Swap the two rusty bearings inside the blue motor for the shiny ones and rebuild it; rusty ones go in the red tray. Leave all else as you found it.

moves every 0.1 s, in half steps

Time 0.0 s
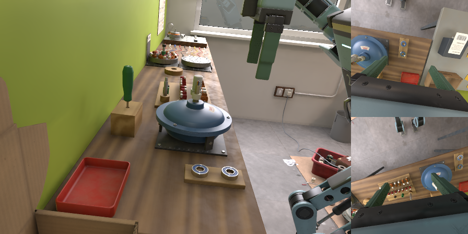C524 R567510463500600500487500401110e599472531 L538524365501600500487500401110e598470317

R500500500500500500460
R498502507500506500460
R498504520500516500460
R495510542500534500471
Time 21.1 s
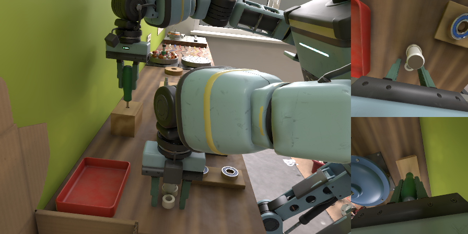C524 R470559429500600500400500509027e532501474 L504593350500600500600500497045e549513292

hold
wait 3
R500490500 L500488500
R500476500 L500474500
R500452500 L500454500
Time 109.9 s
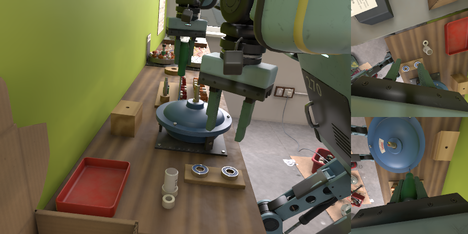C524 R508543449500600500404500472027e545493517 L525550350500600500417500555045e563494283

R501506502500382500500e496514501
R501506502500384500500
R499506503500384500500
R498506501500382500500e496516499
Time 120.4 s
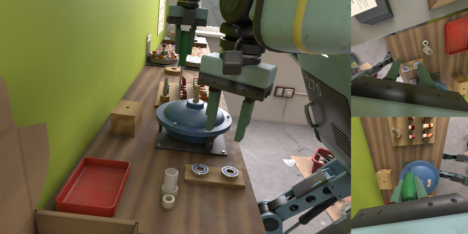C524 R508535450500600500599500513027e553474513 L525550350500600500417500555045e563494283

R500500500500504500500
hold
hold
R500524500500496500500
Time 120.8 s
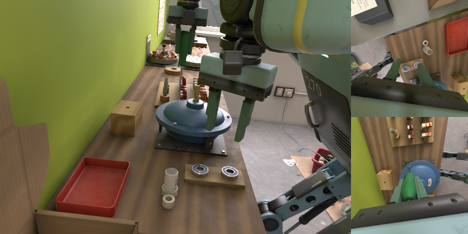C524 R508535450500600500599500511027e553474513 L525550350500600500417500555045e563494283

R502546499502494499500
R503542501
R500522500500498500500
R500510500498494501500
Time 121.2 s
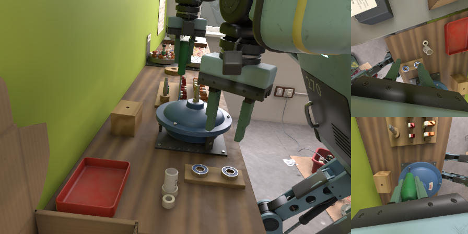C524 R508542450500600500599500514027e551477513 L525550350500600500417500555045e563494283

R500506500500482500500
R500506500500444500500
R497506499500406500500
R497506499500386500500
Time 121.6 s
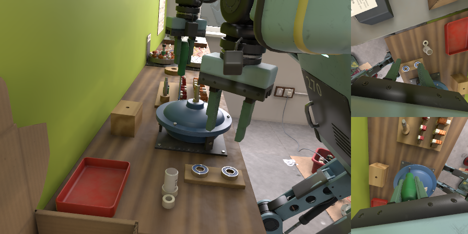C524 R508542450500600500586500550027e550480514 L525550350500600500417500555045e563494283

R499506498500384500500
R499506498500384500500e491524505
R500506500499384498500
R500506500499382498500e494522506
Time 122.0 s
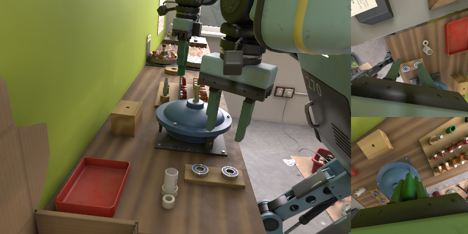C524 R508542450500600501519499598027e548485515 L525550350500600500417500555045e563494283

R500506500499382498500
R502506499499382498500
R502506499500382500500e492522503
R502506499500382500500
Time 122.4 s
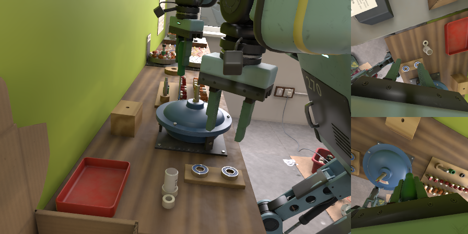C524 R508542449499600500437499578027e546489516 L525550350500600500417500555045e563494283

R500506500499384498500e494518502
R500506500499382498500
R501506502500384500500
R501506502500382500500e497516503
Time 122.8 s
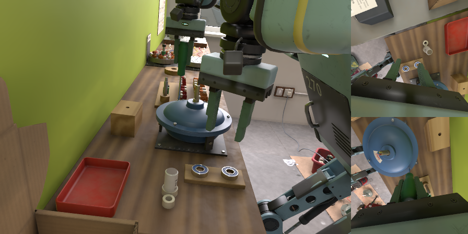C524 R508542449500600500400500504027e545493517 L525550350500600500417500555045e563494283

R501506502500382500500
R501506502500384500500
R501506502500382500500
R499506503500382500500e496514499
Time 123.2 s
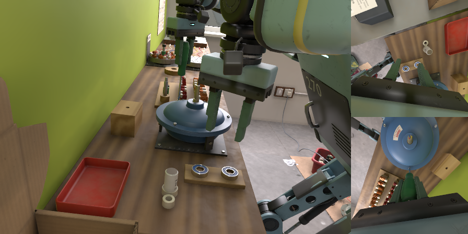C524 R509542449500600500424500435027e544497517 L525550350500600500417500555045e563494283

R499506503500384500500
R498506501500382500500
R498506501500392500500
R498506501500430500500
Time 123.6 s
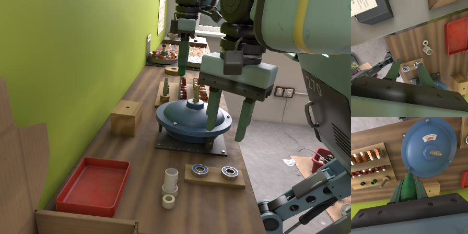C524 R508542450501600501509500400027e544500517 L525550350500600500417500555045e563494283

hold
hold
hold
R498496501e503492501
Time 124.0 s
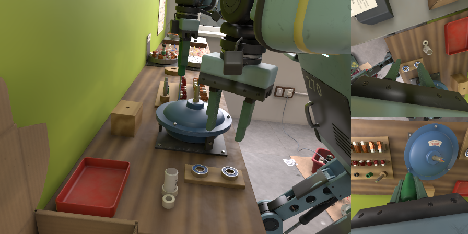C524 R508542450501600501520500402027e543500517 L525550350500600500417500555045e563494283

R498486501499506503500e505486503
R500478500501544502500e504482499
R504478499500586500500e503480497
R501480497500604500500e505474496
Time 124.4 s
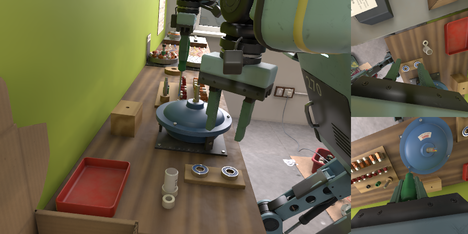C524 R509538449500600500478500402027e544497516 L525550350500600500417500555045e563494283

R501484497500608500500e505476496
R501482497500610500500e505478496
R501480497500610500500e508474497
R500490500500608500500e508476499
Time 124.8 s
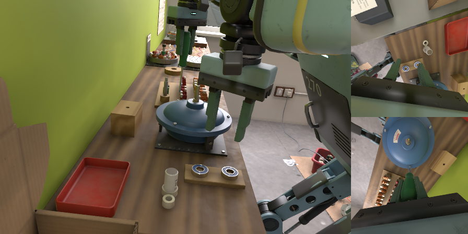C524 R509535449500600500414500448027e545491516 L525550350500600500417500555045e563494283

R498496501500608500500
R498500501500610500500
R497500499500610500500
R497500499500610500500e508478497
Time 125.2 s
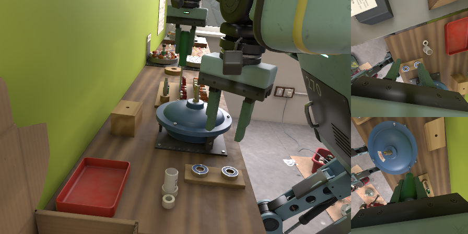C524 R508535449500600500404500526027e547488515 L525550350500600500417500555045e563494283

R498498501500610500500
R499498503500608500500
R499500503500608500500
R499500503500610500500e509476495
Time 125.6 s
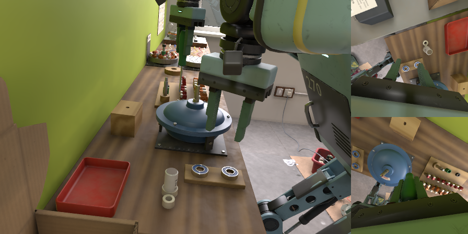C524 R508535449500600500452500588027e548484515 L525550350500600500417500555045e563494283

R499500503500610500500
R501498502500610500500
R501500502500610500500
R501500502500610500500e510474492
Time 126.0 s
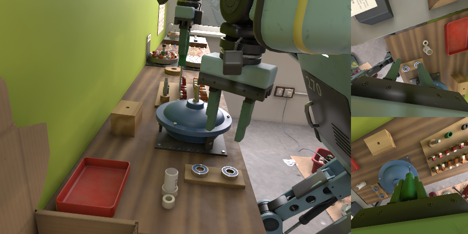C524 R508535450500600500532500595027e550479514 L525550350500600500417500555045e563494283

R501500502501608497500
R501498502500608500500
R501500502500606500500
R503498501500594500500e506492498
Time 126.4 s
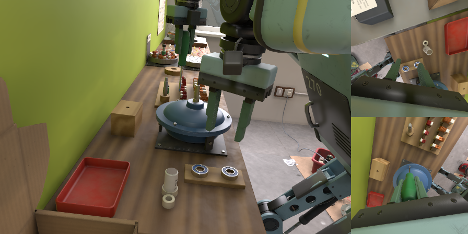C524 R508535450500600500589500545027e552474513 L525550350500600500417500555045e563494283

R502498499500578500500
R500500500500552500500
R500500500500528500500
R500500500499512498500
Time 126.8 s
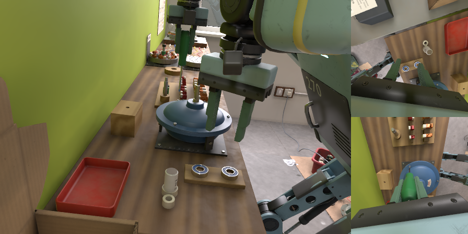C524 R508535450500600500599500512027e553473513 L525550350500600500417500555045e563494283

hold
R500500500500500500500
hold
R500502500
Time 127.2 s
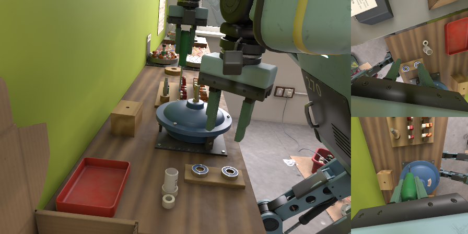C524 R508535450500600500599500512027e553473513 L525550350500600500417500555045e563494283

R502524499500498500500
R502546499500496500500
R502542499
R500522500500498500500
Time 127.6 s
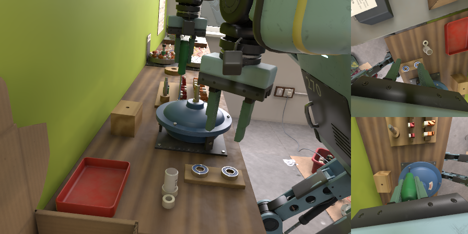C524 R508542450500600500599500514027e551476513 L525550350500600500417500555045e563494283

R502510499500494500500
R502506499500482500500
R500506500499444498500
R498506501499406498500
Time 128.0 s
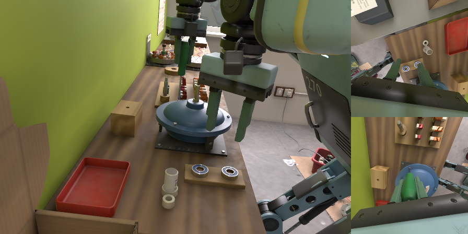C524 R508542450500600500591500541027e551478514 L525550350500600500417500555045e563494283

R499506498499388498500
R499506498500384500500e489524506
R499506498500384500500
R499506498499382498500
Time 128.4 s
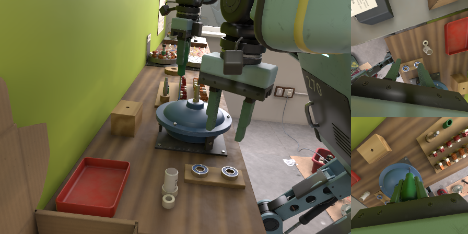C524 R508542450499600501529499596027e549483515 L525550350500600500417500555045e563494283

R499506498499382498500
R500506500499384498500e494522506
R502506499497382499500
R502506499499382498500
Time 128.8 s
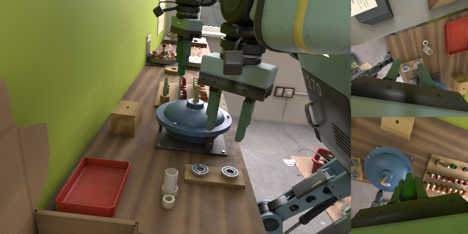C524 R508542449500600500456500590027e547487516 L525550350500600500417500555045e563494283

R501506497500382500500e494518502
R502506499499382498500
R500506500499384498500
R500506500499382498500
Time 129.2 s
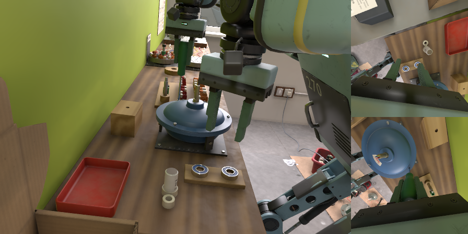C524 R508542449500600500401500515027e546491516 L525550350500600500417500555045e563494283

R501506502500382500500e497516505
R501506502500382500500
R501506502500382500500
R501506502500384500500
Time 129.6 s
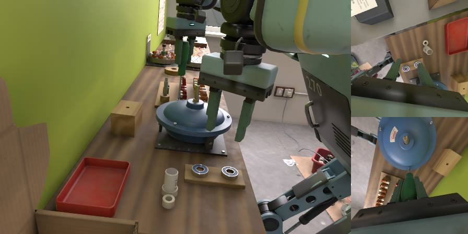C524 R509542449500600500424500435027e545495517 L525550350500600500417500555045e563494283

R499506503500382500500e496516501
R498506501500382500500
R498506501500382500500
R498506501500392500500e499510503
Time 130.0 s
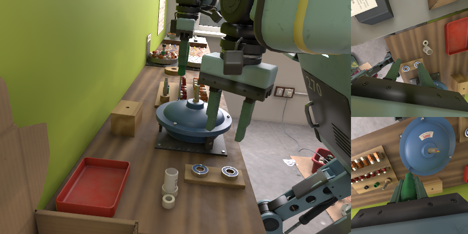C524 R509542449500600500500500400027e544498517 L525550350500600500417500555045e563494283

R498506501500432500500
R498506501498474501500
hold
hold
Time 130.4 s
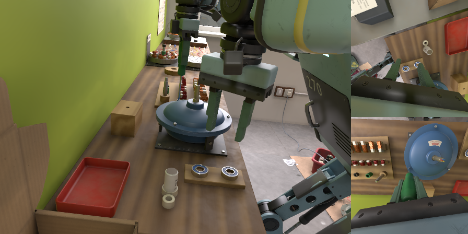C524 R508542450500600500520500402027e544498517 L525550350500600500417500555045e563494283

R498496501
R499486498500506500500
R499478498501544502500
R503478497501586502500
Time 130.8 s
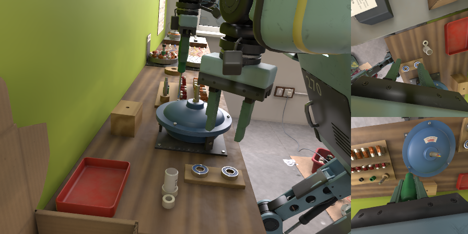C524 R508539449500600500498500400027e544497517 L525550350500600500417500555045e563494283

R504480499500606500500
R503482497500608500500e507470496
R501482497500608500500
R501482497500610500500
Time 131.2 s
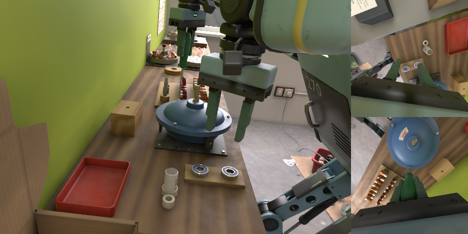C524 R509535449500600500427500432027e545492516 L525550350500600500417500555045e563494283

R499488498500610500500
R497498499500608500500e506482498
R498500501500608500500
R498500501500610500500e508478497
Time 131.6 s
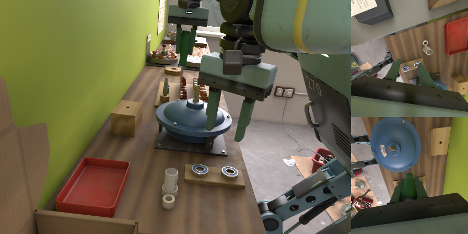C524 R509534449500600501400500496027e546488515 L525550350500600500417500555045e563494283

R498500501500610500500
R496498501500608500500
R498498501500608500500e510478499
R499500503500610500500
